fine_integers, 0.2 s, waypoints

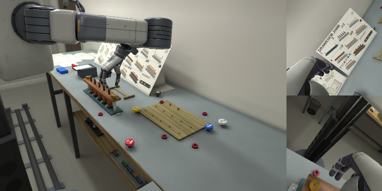R 374 -124 143, -1 0 -100, -95 32 1, 35, tips 15 22 124, 24 72 125, 6 72 125, -10 40 66, -21 39 60. L 511 377 432, 0 0 -100, -77 64 0, 96, tips 15 12 123, 21 -106 124, 4 -106 125, -13 -107 122, -28 -104 102. Base. Camera -201 -862 509, 67 61 -42, 68 -74 -1
37359,-12436,14310,18277,-25505,-110,3543,1475,2151,12404,2398,7178,12489,608,7211,12500,-989,4003,6572,-2113,3900,5972,51081,37706,43208,-13274,28473,34,9600,1508,1201,12308,2107,-10567,12423,400,-10622,12529,-1251,-10687,12155,-2813,-10439,10221,0,0,0

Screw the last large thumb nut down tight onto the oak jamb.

37022,-14059,13099,19605,-24529,26,3565,1462,2166,12403,2395,7184,12487,611,7151,12495,-1001,4035,6514,-2086,3892,5979,51080,37700,43214,-13274,28472,34,9600,1508,1197,12309,2107,-10567,12423,400,-10621,12529,-1251,-10687,12155,-2813,-10439,10221,-1,0,0
